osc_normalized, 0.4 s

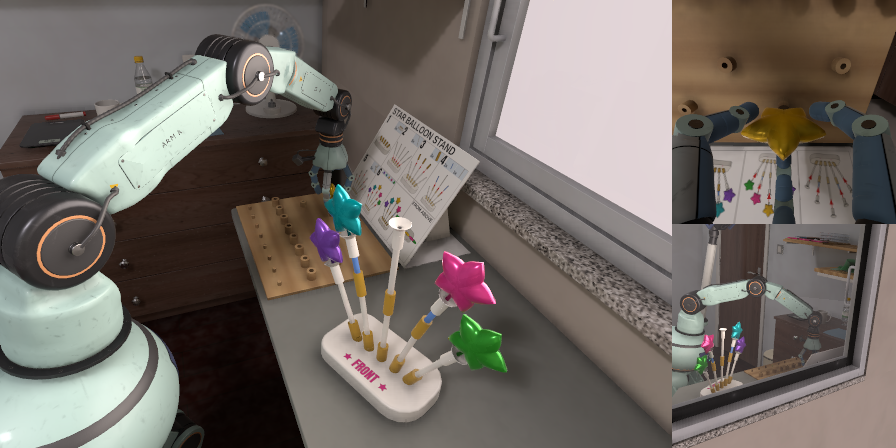R 638 82 78, 0 0 -100, 87 50 0, 59, tips 0 -38 147, 33 19 146, -32 18 146. Base. Camera -148 -546 652, 66 51 -56, 62 -78 3

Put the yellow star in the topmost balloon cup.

[0.000, 0.000, -0.009, 0.000, 0.000, 0.000, 0.30, 0.000, 0.033, 0.000, -0.021, -0.009, -0.002, 0.027, -0.013, 0.000, 0.000, 0.000, 0.000]
